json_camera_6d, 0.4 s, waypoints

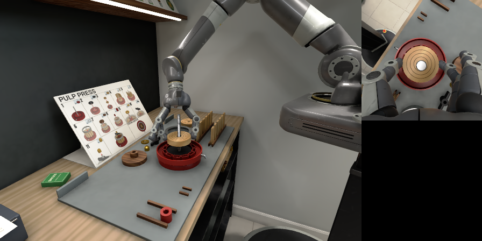R -9 54 759, 6 98 -16, -100 5 -8, 86, tips 0 -58 176, 30 99 175, 0 51 178, -30 94 176. Base. Camera 429, -2 -94 -35
{"arm": {"position": [-0.009, 0.054, 0.759], "rotation": [0.069, -0.168, -0.983, -0.996, 0.047, -0.078], "gripper": 0.086, "thumb": [0.000, -0.058, 0.176], "index": [0.030, 0.099, 0.175], "middle": [0.000, 0.051, 0.178], "ring": [-0.030, 0.094, 0.176]}, "base": [0.000, 0.000, 0.000]}

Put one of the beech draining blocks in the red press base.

{"arm": {"position": [-0.009, 0.085, 0.771], "rotation": [0.072, -0.164, -0.984, -0.996, 0.046, -0.080], "gripper": 0.071, "thumb": [0.000, -0.048, 0.176], "index": [0.030, 0.099, 0.175], "middle": [0.000, 0.037, 0.177], "ring": [-0.030, 0.094, 0.177]}, "base": [0.000, 0.000, 0.000]}
